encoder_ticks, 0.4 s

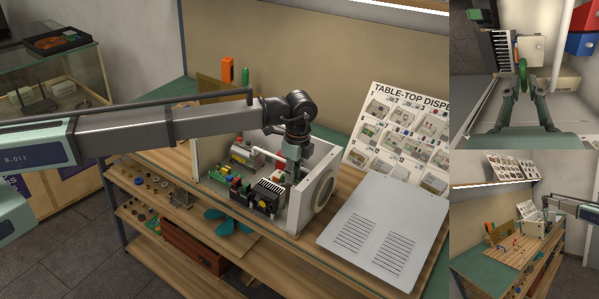R joints 41 92 198 198 0 -92 -131, 697 -559 133, 0 0 -100, 100 0 0, 18. Torso joints 701. Base. Camera -33 -926 829, 61 52 -60, 63 -77 -2
2512,3094,198,198,2047,1001,558,18,701,0,0,2048

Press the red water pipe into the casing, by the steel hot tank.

2493,3141,191,192,2056,964,567,18,701,0,0,2048
